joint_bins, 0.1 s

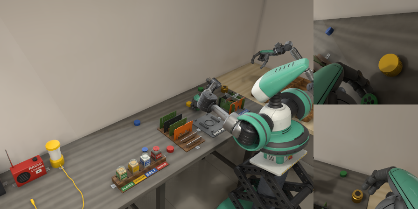R joints -10 85 67 110 106 -81 33, 446 -358 301, 14 45 -88, 99 -5 13, 60, tips 16 9 125, 24 84 125, 6 84 125, -10 41 66, -22 39 59. L joints 113 5 -106 70 74 -100 124, 604 30 21, 0 0 -100, -48 -88 0, 31, tips 15 -21 125, 24 -66 126, 6 -68 126, -10 -41 66, -22 -39 60. Torso joints 168. Base. Camera -500 1246 1130, 66 -51 -56, -61 -79 0

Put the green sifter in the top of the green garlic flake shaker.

128 128 128 128 128 128 128 161 128 128 128 128 128 128 128 128 128 128 128 128 128 128 128 133 135 131 136 129 124 125 36 129 122 126 127 131 127 128 131 127 128 128 127 128 128 127 128 128 128 128
